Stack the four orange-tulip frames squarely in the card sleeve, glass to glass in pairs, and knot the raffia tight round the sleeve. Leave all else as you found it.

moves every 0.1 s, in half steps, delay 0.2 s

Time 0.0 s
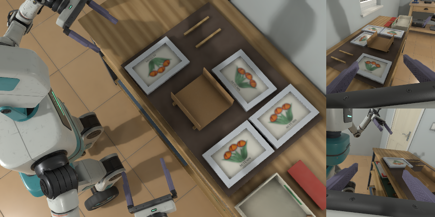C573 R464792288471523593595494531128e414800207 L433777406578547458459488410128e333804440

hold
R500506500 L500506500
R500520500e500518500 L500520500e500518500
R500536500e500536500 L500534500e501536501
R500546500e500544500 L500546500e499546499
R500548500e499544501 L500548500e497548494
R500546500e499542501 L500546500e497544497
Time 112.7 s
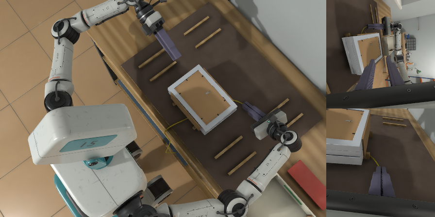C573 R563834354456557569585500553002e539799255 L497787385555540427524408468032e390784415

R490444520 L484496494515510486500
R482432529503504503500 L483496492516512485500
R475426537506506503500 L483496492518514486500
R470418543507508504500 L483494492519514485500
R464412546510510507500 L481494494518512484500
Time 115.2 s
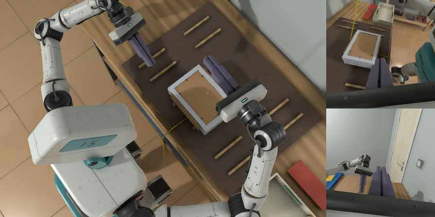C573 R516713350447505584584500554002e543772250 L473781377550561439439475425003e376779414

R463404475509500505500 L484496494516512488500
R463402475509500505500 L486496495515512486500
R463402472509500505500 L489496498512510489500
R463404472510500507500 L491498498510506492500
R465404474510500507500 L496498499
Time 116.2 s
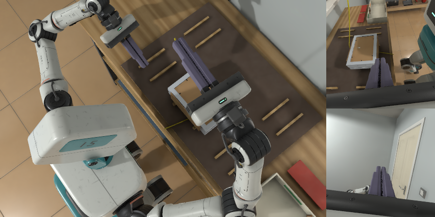C573 R496662336447487584585500553002e536742254 L468779375552564443426500433003e371778412

hold
hold
R500500500
hold
hold
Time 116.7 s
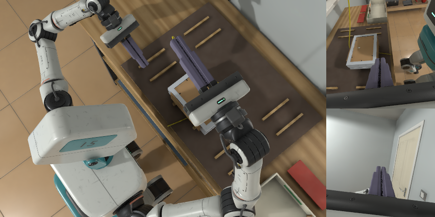C573 R496660335447486584584500554002e535740254 L468779375551564443426500433003e371778412

hold
hold
hold
hold
hold
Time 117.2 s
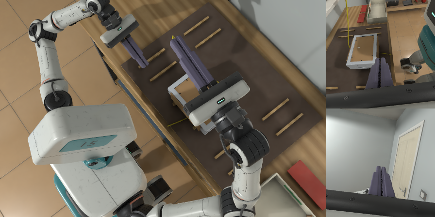C573 R496660335447486584585500553002e535740254 L468779375551564443426500433003e371778412

hold
hold
hold
hold
hold
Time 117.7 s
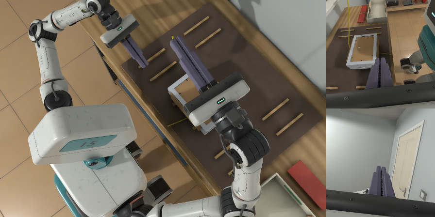C573 R496660335447486584585500553002e535740254 L468779375551564443426500433003e371778412

hold
hold
hold
hold
hold
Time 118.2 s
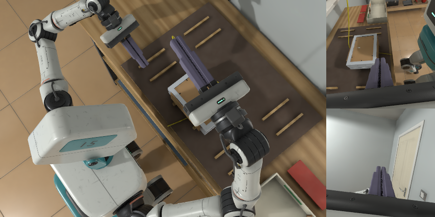C573 R496660335447486584585500553002e535740254 L468779375551564443426500433003e371778412

hold
hold
hold
hold
L512486487497500497500
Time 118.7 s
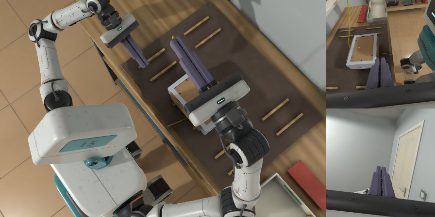C573 R496660335447486584585500553002e535740254 L468779375551564443426500433003e371778412

L525468469493500493500
L541452451490500491500
L552440439487500488500
L556434435485500487500
L555432433485500487500
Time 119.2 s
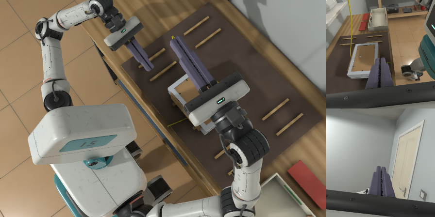C573 R496660335447486584585500553002e535740254 L475771367555558440426500433003e377778414

L556432435485498487500e561484507
L556432435484498485500e558484501
L555432436484500485500e561486498
L555434436484500485500e565480494
L556432438484500485500
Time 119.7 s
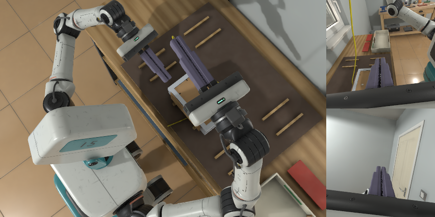C573 R496660335447486584585500553002e534740254 L490752349561542433426500433003e395774416

L556430440485500487500
L556426453485498487500
L558420466485498484500
L560414478485500484500
L559416486485500487500
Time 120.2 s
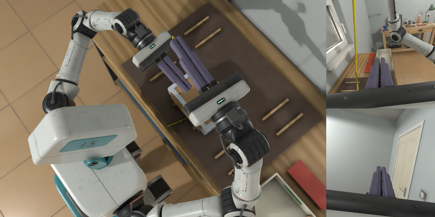C573 R496660335447486584585500553002e534740254 L506732333565524428426499433003e414768413

L548430489488498489500
R498502496 L534450493491498492500
R492518476496496496500 L517474496
R485536454490492493500 L506492500497500497500
R478550435487490491500 L500500500
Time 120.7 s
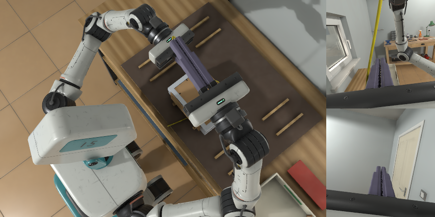C573 R495661335447487584584500554002e535740254 L519714330567510426426499433003e428762406

R474560428485488489500
R471568436488492492500
R469576451494496495500
R465580458
R466582464
